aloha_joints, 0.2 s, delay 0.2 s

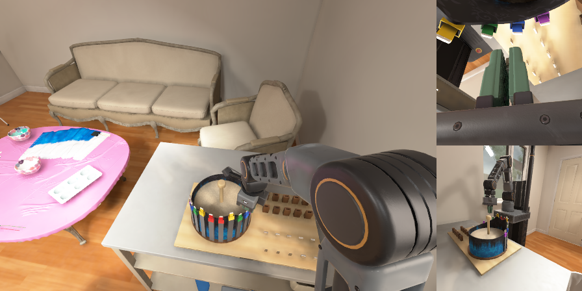R joints -22 14 123 0 43 -45, 399 139 988, 1 0 -100, 92 -38 1, 5. Torso joints 538. Base. Camera 23 180 1574, 74 12 -66, 16 -99 0
[-0.391, 0.237, 2.153, 0.000, 0.744, -0.787, 0.06, 0.538, 0.000, 0.000, 0.000]

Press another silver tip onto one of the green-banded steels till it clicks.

[-0.605, 0.292, 1.937, -0.001, 0.904, -0.404, 0.00, 0.538, 0.000, 0.000, 0.000]
